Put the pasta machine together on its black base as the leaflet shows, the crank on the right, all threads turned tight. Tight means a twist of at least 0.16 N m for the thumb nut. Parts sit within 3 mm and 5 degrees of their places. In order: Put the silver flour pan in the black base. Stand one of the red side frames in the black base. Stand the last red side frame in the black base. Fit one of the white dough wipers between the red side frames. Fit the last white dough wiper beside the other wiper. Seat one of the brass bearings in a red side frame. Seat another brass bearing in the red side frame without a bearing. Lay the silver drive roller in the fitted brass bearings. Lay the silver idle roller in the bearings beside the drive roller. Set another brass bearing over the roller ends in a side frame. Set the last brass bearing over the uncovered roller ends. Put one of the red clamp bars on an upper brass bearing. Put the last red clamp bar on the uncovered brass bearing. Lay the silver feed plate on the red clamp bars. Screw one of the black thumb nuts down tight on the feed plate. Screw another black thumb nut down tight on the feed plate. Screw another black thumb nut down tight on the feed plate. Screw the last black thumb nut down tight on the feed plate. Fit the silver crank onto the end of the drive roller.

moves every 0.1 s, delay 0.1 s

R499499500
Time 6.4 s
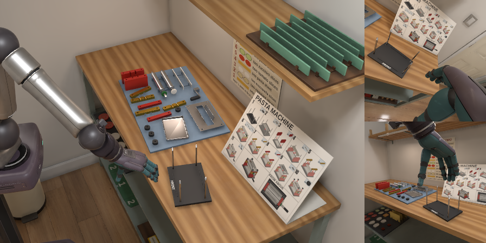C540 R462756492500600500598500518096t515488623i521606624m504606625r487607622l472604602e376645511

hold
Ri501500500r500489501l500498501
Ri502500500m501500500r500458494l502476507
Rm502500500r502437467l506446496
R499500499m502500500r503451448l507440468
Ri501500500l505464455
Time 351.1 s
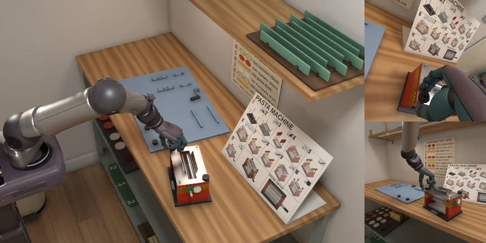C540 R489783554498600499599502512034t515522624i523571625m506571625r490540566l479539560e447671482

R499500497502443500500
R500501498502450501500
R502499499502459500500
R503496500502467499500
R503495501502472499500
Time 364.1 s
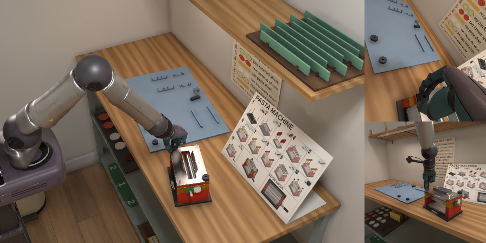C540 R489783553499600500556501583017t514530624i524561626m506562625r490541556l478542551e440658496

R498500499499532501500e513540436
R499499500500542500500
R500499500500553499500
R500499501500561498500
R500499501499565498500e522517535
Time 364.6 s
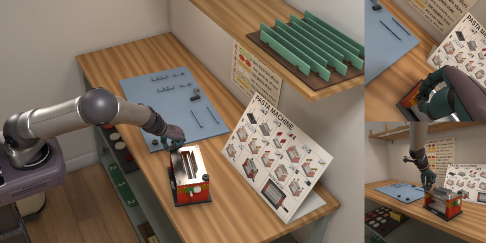C540 R489783553498600500595502531017t514531624i524562626m506564625r490543556l478542551e446673477

R500499501499567499500
R500499501499568499500
R500499501499569499500e520520553
R500499501498569499500
R500499500498569500500
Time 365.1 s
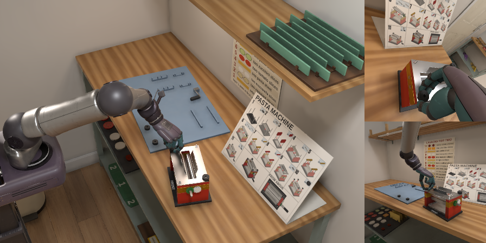C540 R489783554499600501585501448017t514531624i524562626m506563625r490543556l478542551e453677493

R500499500498569500500
R500499500499569500500e512531531
R500499500499568500500
R500500500499568500500
R500500499499568500500e507526514
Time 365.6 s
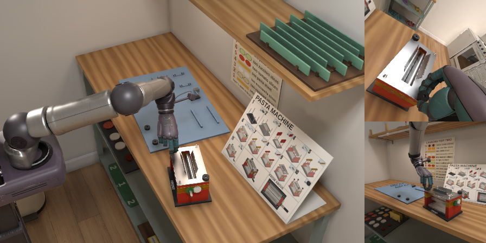C540 R490783554499600500494500400017t514531624i524562626m506563625r490543556l478542551e459691509

R500499499499568500500t503515495i498490496e505520509
R500499499500560500500
R500499499500540500500
hold
hold
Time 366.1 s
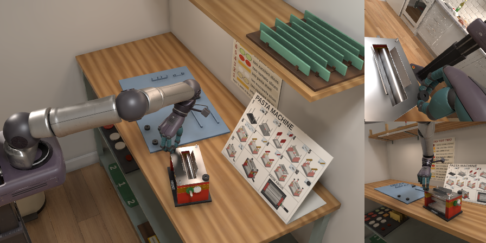C540 R490783553499600499429499430017t515531624i524562625m506563625r490543556l478542551e460697510

hold
hold
R499499500500499500500t502509497i499494498m500495498
R500499500500497500500t500501500i500499500m500499500
R500499500500491500500t500498500i500502500m500502500
R500499500500484499500t500496500i500503500m500504500
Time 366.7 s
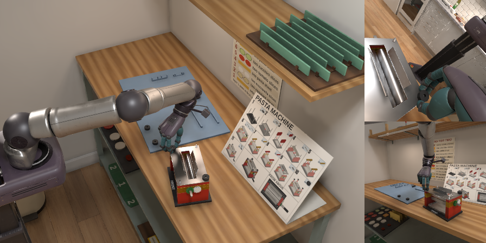C540 R490783553499600499430499428020t515530624i525564626m506565626r490543556l478542551e460697510

R499500500500478499500t500492500i500508499m500507499r500499501l500499501
R499500499500476500500t500494500i499508499m500507499r500499502
R499500499500482500500i499505500m501504500r500498506l500499504
R499499499i500501500m501501500r500499504l501499504
Rl501499506
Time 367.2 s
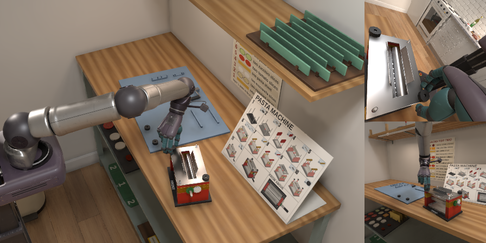C540 R490783554499600499451499413034t515523624i524572625m506572625r490541560l478540553e460695512

R499499499i500499500m500499500r500500502
Rl500499504
Rr500500502l500500502
Rt500510500i500489500m500489500r500499504
Rm500488500
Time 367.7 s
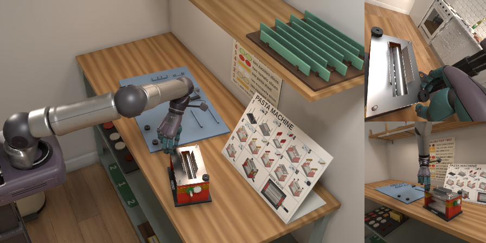C540 R490783554500600499452499412029t515525624i524569625m506569625r490540564l478539559e460694512

Rt500510500i500490500m500490500r500500502
Rt501500499i499501499m500500498
Rt501506497i499499498m499498497r500500498l501500498
Rt501511496i499497498m499495497r500500497
Rt501507498i499497499m500496498r500500497l501500497
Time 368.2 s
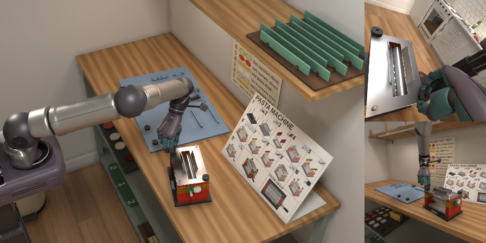C540 R490783554500600499452499412018t515531623i524564625m506565625r490540564l479539558e460694512

R498498499501500500500t501507498i499495499m500494498r500500497
R498498498r500500497l500500498
Rr500500497l500500498
Rt500508498r500500497l500500498
hold
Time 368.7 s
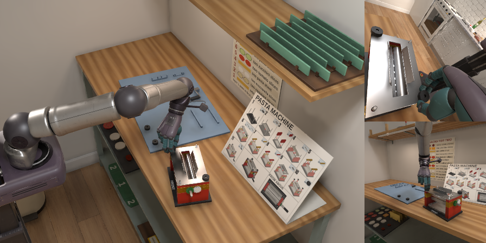C540 R490783553500600500452500412018t515530623i523563625m506564625r490540559l479540554e460694511

Rt500509498i500497499r500501497l500501498
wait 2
Rr499501499l500501498
R499498499500503500500t501516495i499493498m500491497r499502500l500501499
R499498499500507500500t501523492i498489497m500488496r500502500
R499499499500515500500t501524492r500501499
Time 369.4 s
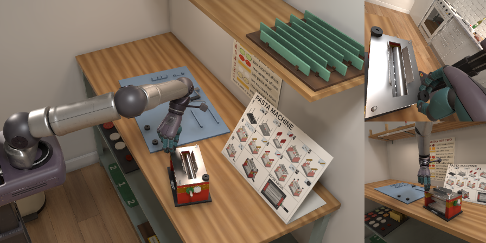C540 R490783553500600500451500413017t515531623i524562625m506564625r490542557l478541551e460694511

R499499499500525500500t502524491m499487495r500501499
R499499499500533500500t503526490i498489496m499486494
R499499499500537500500t503525490l500500499
R499499499500538500500t503524491
R498499500500538500500t505528489i498489496m498484493
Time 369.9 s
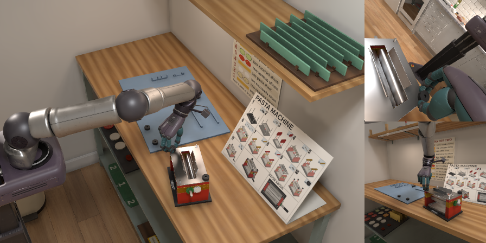C540 R490783553500600500421500438016t512531623i523561625m507564625r490543556l478542551e461698508

R498499500500538500500t507531487i498487496m498482492
R498499500501539500500t509534484i498486495m498480491
R498499500501539500500
R498498500501539500500t513533485
R498498501500534500500
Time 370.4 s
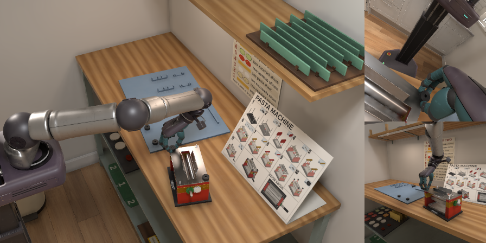C540 R490783552500600500401500488013t507533622i525558624m504564625r490543556l478541551e461699499

R498498502500527500500t516533485
R499498502500520500500e498505481
R499498503501516499500
R499498503501512499500t518533484m501480490
R499498503501508499500
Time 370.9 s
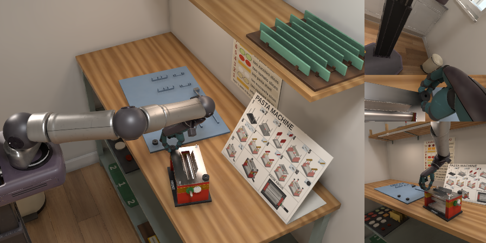C540 R490783552499600499402499520012t506534622i525558624m504564625r490543556l478541551e460700493

Rt520533484i496488494
hold
Rt521533484i495487494m499478489
R499498504
Rt523533483
hold
Rt516526490i497490496m499483493
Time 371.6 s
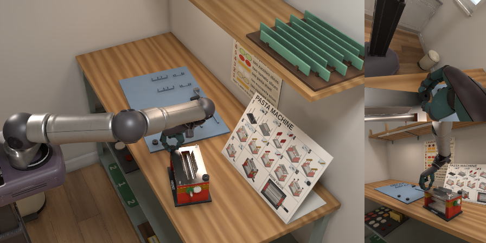C540 R490783552499600500403499526013t505533622i525558624m506565626r490543556l478541551e460700491

R499498503t507509498i499496499m500494498
Rt500499500i500501500m500501500
R499498502t500497500i500503500m500503500
Rt501495500i500505500m500504500
R498498502t506488501i500513500m500509499r500498503l500499503
Rt508490501i498513500m500505499r500499503
Ri498509501m500501500r500498507l501498506
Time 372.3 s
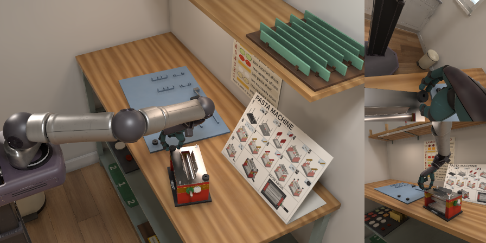C540 R489783553499600500404499527035t510522623i525571624m506574625r490542558l478541553e460700490

Rt504499501i498502501r500500504l501499503
Rm500499500r500500504
Rt502501501r500500502l500500502
R499495501500496500500i500499500r500500502
R497487503500490500500r500500502
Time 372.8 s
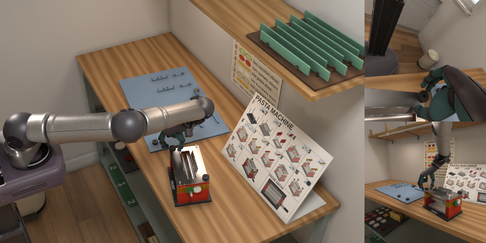C540 R489782553500600500403499526036t515521625i523573625m506572625r490541564l478539558e460700490

R495483508500477500500r500499501l501500502
R492484514500462500500r500499501
R489490520500449500500
R487495523500440500500
R486499524500436500500
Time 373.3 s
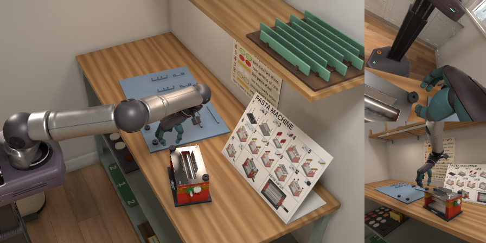C540 R487777558500600501402500482036t515522625i524572625m506572625r490540566l479539559e461698500

R486501524499434500500
R486503524499433499500e491484546
R486505524499433499500e489481539
R486508523500433500500e489480531
R486510523500433500500e491484523
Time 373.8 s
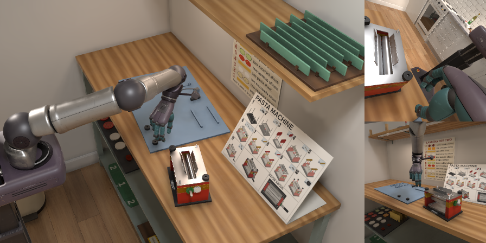C540 R481779569500600500466500406036t515522625i524572625m506572625r490540566l479539559e458692521

R486512523500433500500
R486514523500434500500
R486517524500434500500
R487519523500434500500
R486521523500433500500
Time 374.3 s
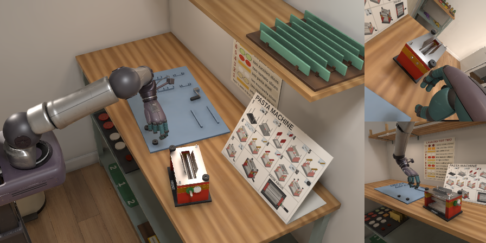C540 R476786579500600500557500418036t515522625i524572625m506572625r490540566l479539559e455686526

R486522523501433500500e500494491
R486523523501434500500e502497487
R487524522501437500500e504501484
R488526518501446500500e505506487
R491528513501461500500
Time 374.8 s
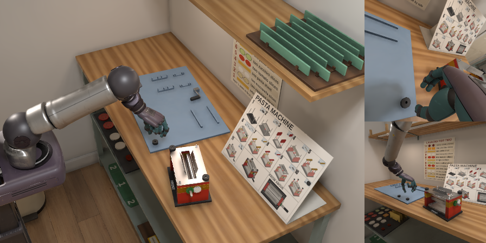C540 R471795588500600500599500488036t515522625i524572625m506572625r490540566l479539559e455685523

R494524506501477500500
R498515502
R499506500
hold
R500500499500500500500
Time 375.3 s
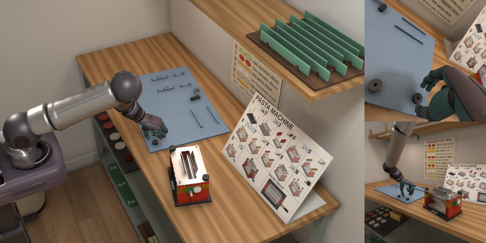C540 R469802590500600500599500516036t515522625i524572625m506572625r490540566l479539559e456688521

hold
hold
R500507499
R500514499
R500520499
R500520499
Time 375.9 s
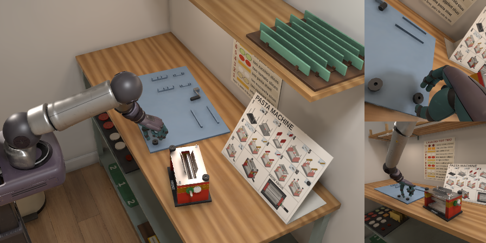C540 R469805590500600500599500517036t515522625i524572625m506572625r490540566l479539559e457691522

R499514499
hold
hold
hold
hold
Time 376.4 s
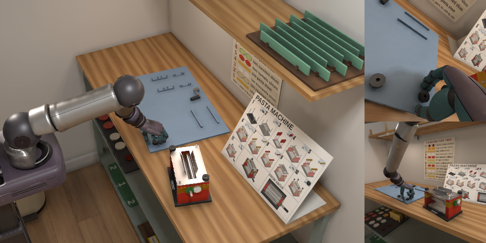C540 R469809590500600500599500516036t515522625i524572625m506572625r490540566l479539559e458694524

hold
hold
R500499498
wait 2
Rt500513500i500488500m500488500
hold
Rt500509500
Rt500505498i500499499m500498498
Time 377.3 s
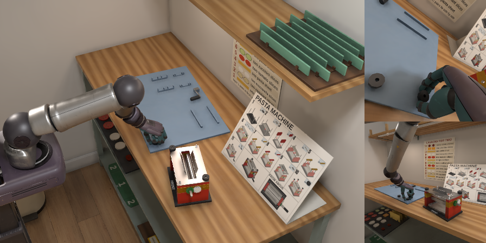C540 R469809590500600500599500516019t515529625i524562626m506564626r490540566l479539559e458694523

Rt501512495i499497498m500496497r500500497l500500498
Rt501513495
R500496499t501511497m500495498r500500497l501500497
R500490499i499494499m500493498r500500497
R500483499r500500497l501501498e498490494
